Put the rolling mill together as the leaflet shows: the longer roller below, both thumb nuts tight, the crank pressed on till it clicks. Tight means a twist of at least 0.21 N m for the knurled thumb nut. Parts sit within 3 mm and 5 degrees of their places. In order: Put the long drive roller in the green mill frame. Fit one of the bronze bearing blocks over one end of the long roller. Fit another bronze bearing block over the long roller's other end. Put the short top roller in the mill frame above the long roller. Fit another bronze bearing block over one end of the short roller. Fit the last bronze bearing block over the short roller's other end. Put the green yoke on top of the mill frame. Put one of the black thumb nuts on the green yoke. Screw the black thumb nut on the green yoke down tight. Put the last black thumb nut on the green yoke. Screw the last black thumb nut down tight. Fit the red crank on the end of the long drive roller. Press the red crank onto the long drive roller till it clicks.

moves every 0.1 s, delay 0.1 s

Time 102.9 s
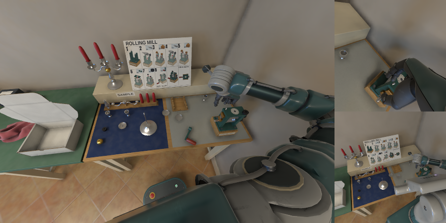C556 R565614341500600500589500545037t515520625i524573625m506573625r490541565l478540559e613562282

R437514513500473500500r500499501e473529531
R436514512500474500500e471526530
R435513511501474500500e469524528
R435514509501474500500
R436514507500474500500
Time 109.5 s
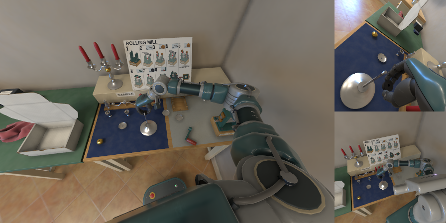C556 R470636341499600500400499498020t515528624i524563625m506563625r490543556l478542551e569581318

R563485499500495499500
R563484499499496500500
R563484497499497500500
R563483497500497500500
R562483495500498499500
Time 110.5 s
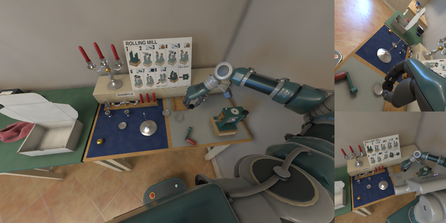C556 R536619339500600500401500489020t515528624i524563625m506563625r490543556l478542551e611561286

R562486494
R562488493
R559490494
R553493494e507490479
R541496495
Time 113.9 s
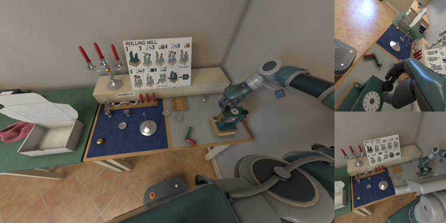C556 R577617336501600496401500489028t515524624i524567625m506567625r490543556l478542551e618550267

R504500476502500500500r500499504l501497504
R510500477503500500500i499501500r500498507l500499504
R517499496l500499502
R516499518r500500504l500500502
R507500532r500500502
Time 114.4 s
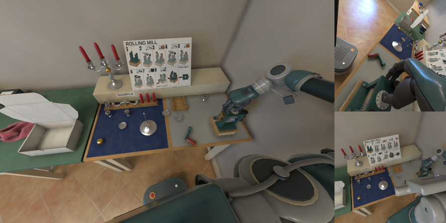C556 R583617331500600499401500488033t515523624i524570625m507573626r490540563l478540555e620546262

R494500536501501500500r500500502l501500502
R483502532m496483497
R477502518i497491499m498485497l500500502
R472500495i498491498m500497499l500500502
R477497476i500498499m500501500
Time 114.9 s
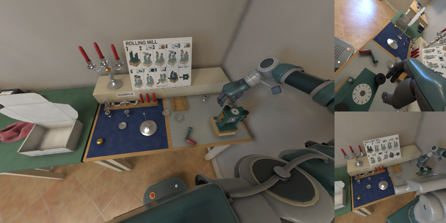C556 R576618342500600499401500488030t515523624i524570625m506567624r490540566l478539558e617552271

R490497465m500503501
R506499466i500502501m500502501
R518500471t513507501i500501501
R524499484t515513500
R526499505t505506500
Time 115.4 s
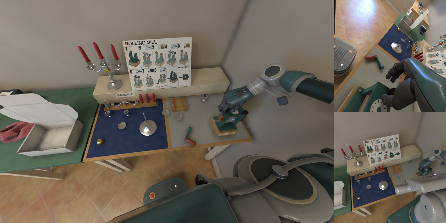C556 R577618329500600500401500488033t514522625i523570626m506570625r490540566l478539559e619545261

R519501522t500501500
R507501532t498499500
R494500536
R483502531m497483497
R477502518i497490499m498486497
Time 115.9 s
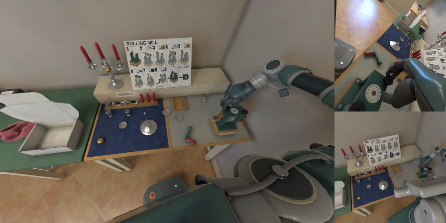C555 R581617340499600499401499487037t516524624i526579627m507574626r490540566l478539559e619550269

R473501495t499500500i498491498m500497499
R478498476i500498499m500502500
R490497465i500501500
R505498466e506487475
R518499470t513507500
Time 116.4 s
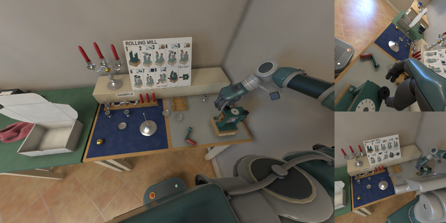C556 R573618334501600500401501488040t502514624i524569625m506569625r490540566l478539559e618549266

R524499484t515513500
R526500505t505506499
R519501523t500501500
R507500532t498499500
R494500536
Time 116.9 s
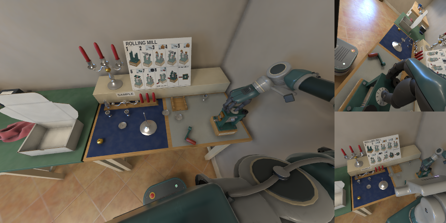C555 R583617334499600498401499487034t517525624i524570625m510580627r490540566l478539559e620547264

R483502531m496483498
R477502517i497490499m498486497
R473500495i498491499m499497500
R478498476i500498499m500502500
R490497466i500501500
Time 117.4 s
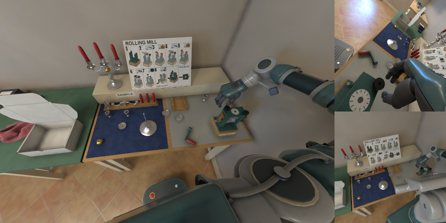C556 R573618340500600499401500488028t516524624i524568625m506567625r490540566l478539559e617552270

R505499466
R518500470t512507501
R524499484t514513500
R526499505t505506500
R519501522t500501500
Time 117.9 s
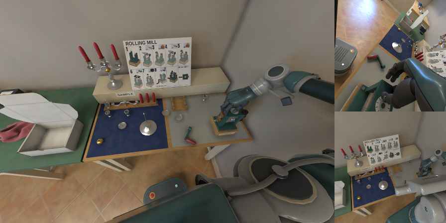C556 R582618331500600500401500489030t517525624i524570625m506570625r490540566l478539559e620545262

R507501532t498499500
R495500536
R483502531t499499500m497483498
R477502517i496490499m498487497
R473500495i498491499m500497499
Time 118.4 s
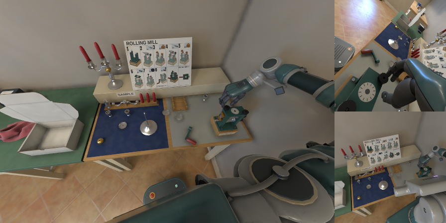C556 R579618342500600499401500488032t515524624i524573626m506569625r490540566l478539559e618552271

R478497476i500498500m500502500
R490497465
R505499466
R518500470t513507500i500501500
R524500484t514513500
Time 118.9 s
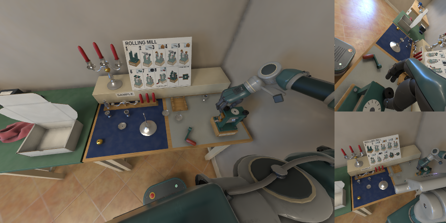C556 R574618330500600499401500488038t509516625i524569625m506570625r490540566l478539559e619547263

R526500505t504505500
R519501522t500501500
R507500532t498499500
R495500536
R483501531m497483497
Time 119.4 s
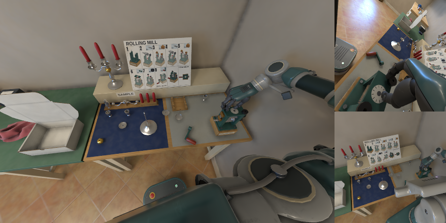C555 R583618337499600498401499487040t516524624i526575626m509583627r490540566l478539559e619548267

R483501522i496490499m498486497
R488500508i498491499m499497500
Ri500498500m500502501
hold
Ri500502500
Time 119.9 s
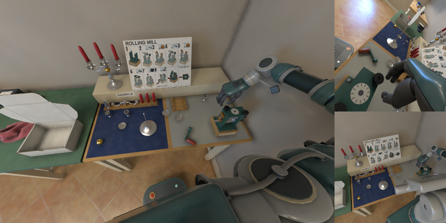C556 R577618343500600499401500488030t515524624i524568625m506569625r490540566l478539559e617552272

Ri500501500
hold
R499500499
R499500499
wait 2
R489500490
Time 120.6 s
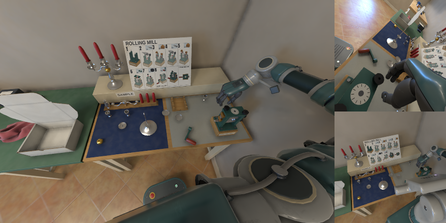C556 R577618343500600499401500489030t515524624i524570625m506570625r490540566l478539559e617553272

R480500480
R485499470
R498499466e507488475
R512500467499500500500e506489474
R521499474t515511501e504491480
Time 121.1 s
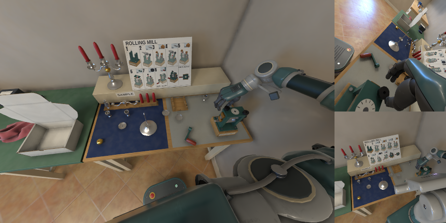C556 R573618334501600500401501488040t503515624i524570625m506570625r490540566l478539559e619548264

R526499494t511512500e500496497
R525500515t502503500
R514502529t498500500
R501500535t497498500
R488501534m496487498
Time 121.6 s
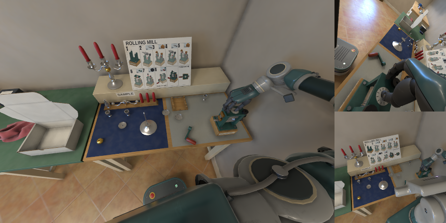C555 R583618334500600498401499487035t517525625i524570625m510581627r490540566l478539559e619548265

R480501526m497483497
R474501506i497489498m499494498
R473499485i499496499m500500499
R484497470i500499500m500503501
R498498464i500501501
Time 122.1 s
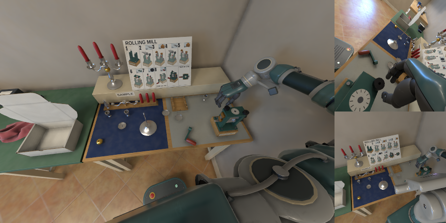C556 R573618340500600499401500488029t515524625i523569625m506567624r490540566l478539559e617551270

R512499468t508503500
R520499473t515510500
R515499483t517513500
Rt504504500
Rt499500500
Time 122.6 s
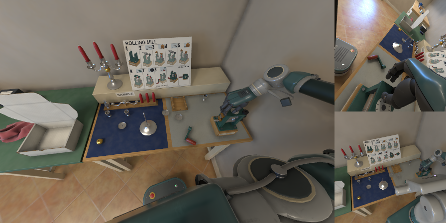C556 R578618328500600500401500488030t516525624i523570626m506570626r490540566l478539559e620544260

Rt497498500
hold
Rt499499500
R500499498
hold
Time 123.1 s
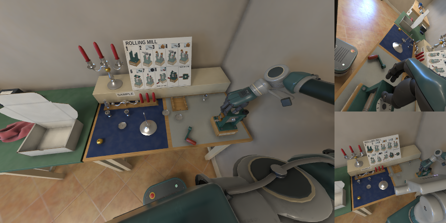C556 R579618328500600499401500489030t516524624i523570626m506570626r490540566l478539559e620544260

R500499499
hold
hold
hold
R498498506t500498500i500501499m500501499
R496498513
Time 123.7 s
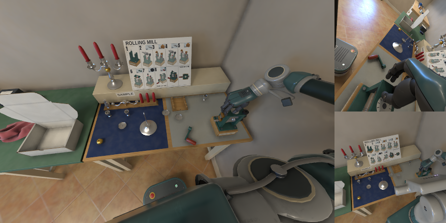C556 R579618328500600499401500489030t515524624i523570626m506570626r490540566l478539559e620544260

R496498517t500499500i500501500m500501500
R496498515
R497498509
hold
hold
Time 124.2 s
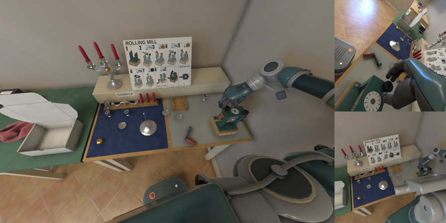C556 R577617335500600499401500489033t515523624i523571626m506571625r490540566l478539559e619548265

hold
hold
R500500499t500502500i500496500m500497500
R500501500t500508500i500491500m500491500
Rt500512500i500488500m500488500
Ri500494500m500494500
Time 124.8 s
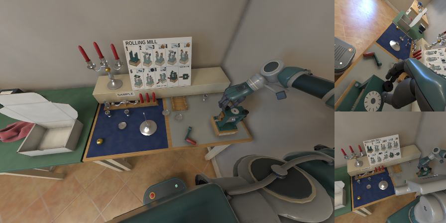C556 R578617335500600499401500489028t515525624i523567626m506568626r490540566l478539559e619548266

Rt500500499i500498499m500498499
Rt501512496i499494497m500493496r500500499l501500499
Rt502523492i498488496m499488494r500500497l501500497
Rt503530488i498485495m499484493
R499499498500502500500t503530488i497485495m499484493r500500497
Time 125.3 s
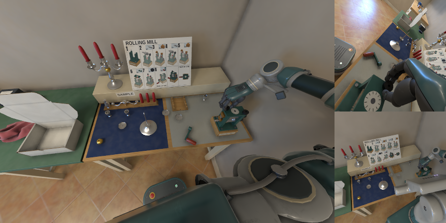C556 R578618335500600499401500489019t515529624i524562625m506564625r490540565l479539558e619548266

R499499499500506500500t503531487i497484494m500483492r500500497l500500498
R499499499500510500500l500500498
R499499499500514500500r500500497l500501498
R499499499500516500500
R499499500500517500500t506530487r500501497l500501498
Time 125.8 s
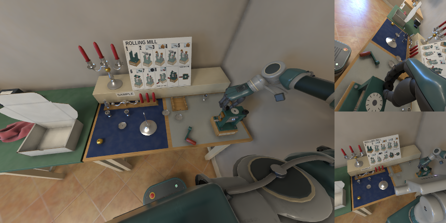C556 R578618335500600499400500502018t513530624i524561625m508564625r490540560l479540554e619546263

R499499500501517500500t508530488i498486495l500501498
R500499500501517500500e502495487
R500499500500515500500t510529489i498488496r500501498l500501498
R500499501500511500500
R500499500500508500500t511528489
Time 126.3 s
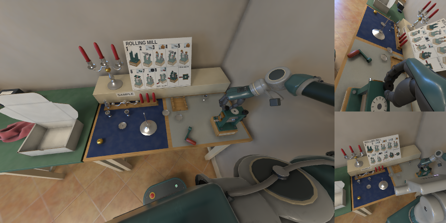C556 R577618335500600499405500530017t510530624i525560625m508565626r490541557l478541552e620543257

R500499500501506499500t512527490m497482493r499501499
R500499500501506499500i496489496
R500499500500506500500t513527490
R500499500500506500500t513526490m499484493r500501500
R500499500500507500500
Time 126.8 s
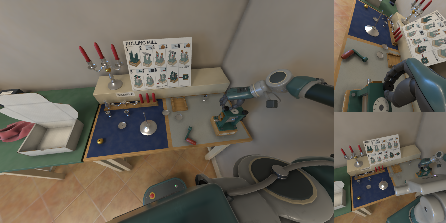C556 R577618335500600499408500540017t511530624i524560625m506564626r490542556l478542551e620542255

R500499500500507499500
R500499500500506499500
R500499500501506500500
R499499499500500500500
hold
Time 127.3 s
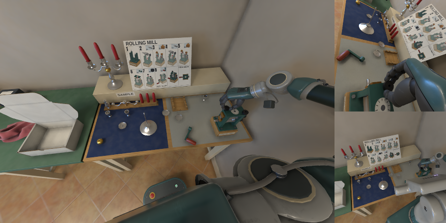C556 R577618335500600499413500549017t512530624i524561626m505564626r490543556l478542551e620540253

Rt513526490
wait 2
Rt512525491m500486494
Rt506512497i499494498m500493498
R499498499t499500500i500501500m500499500
Rt500499500m500501500
R499497499t501499500i499502500m500502500
Rt501498500i500502500
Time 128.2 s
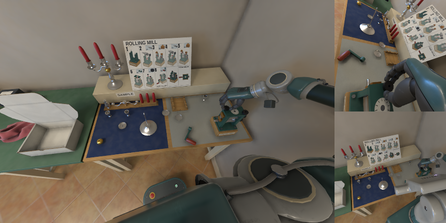C556 R577618335500600498412501547021t511528624i524562626m505566626r490543556l478542551e620541254

R499496499t501497500i500503500m500503500
R499491499500499500500t502493500i500510499m500506499r500500503l500499501
R499485499501495500500t502499500i499505499m500502499r500500504l501497503
R496484499501486499500i499502500m501498499r500499504l501498505
R492487499502477499500t501503500i500497500r500498506
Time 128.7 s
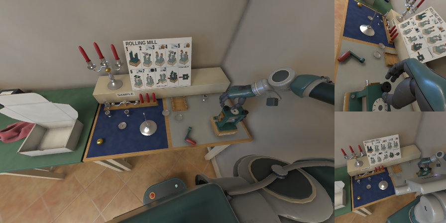C556 R577614335500600499411501545033t514523624i524570625m505571626r490543558l478541552e620540253

R486491499502470499500t501502500
R482494499502467500500r500498503l500500502
R478498499502467500500r500499503
R476502498503467500500r500500502l500500502
R474505496503466500500r500500502
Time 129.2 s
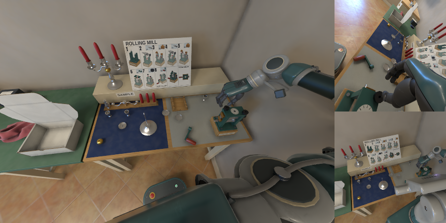C556 R570610335500600503400500495027t515526624i524567625m506567625r490540564l478539557e619547263

R474509496502466500500l500500502
R475513495502467501500
R477518494502467501500
R480521493502467501500
R482524492502467501500
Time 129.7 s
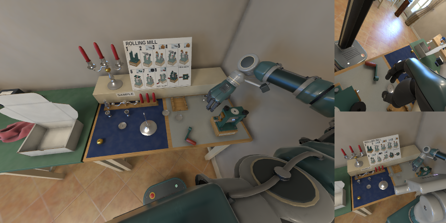C556 R557617333495600506425501434026t515526624i524567625m506567625r490540566l478539559e613558281

R483525491502467502500
R483526491501467502500
R484525491501467502500
R483524491501467502500e483516521
R482520490501466502500e482513521
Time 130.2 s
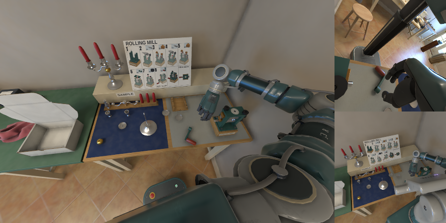C556 R549629330488599504470500405026t515526624i524567625m506567625r490540566l478539559e607566291

R481517490500466502500
R481515491500467502500
R480514491499467502500
R481515490499467502500
R483518490499467502500
